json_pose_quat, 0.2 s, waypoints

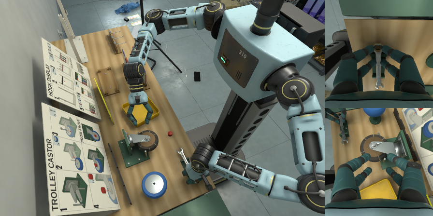R 503 -25 928, 14 64 -76, 98 -21 0, 34, tips 19 -25 131, 19 25 131, -19 25 131, -19 -25 131. L 371 257 827, 0 0 -100, 100 1 0, 13, tips 19 13 130, 19 -17 131, -19 -13 131, -19 11 130. Base. Camera 596 440 1672, -23 -54 -81, -93 38 1
{"right": {"position": [0.503, -0.025, 0.928], "rotation": [0.220, -0.729, -0.588, -0.272], "gripper": 0.034, "thumb": [0.019, -0.025, 0.131], "index": [0.019, 0.025, 0.131], "middle": [-0.019, 0.025, 0.131], "ring": [-0.019, -0.025, 0.131]}, "left": {"position": [0.371, 0.257, 0.827], "rotation": [0.001, 0.704, 0.710, 0.000], "gripper": 0.013, "thumb": [0.019, 0.013, 0.130], "index": [0.019, -0.017, 0.131], "middle": [-0.019, -0.013, 0.131], "ring": [-0.019, 0.011, 0.130]}, "base": [0.000, 0.000, 0.000]}

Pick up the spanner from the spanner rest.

{"right": {"middle": [-0.019, 0.024, 0.130], "ring": [-0.019, -0.025, 0.130]}, "left": {"position": [0.371, 0.257, 0.837], "rotation": [0.002, 0.704, 0.710, -0.001], "gripper": 0.000, "thumb": [0.019, 0.004, 0.127], "index": [0.019, 0.000, 0.124], "middle": [-0.019, 0.004, 0.123], "ring": [-0.019, -0.003, 0.124]}}
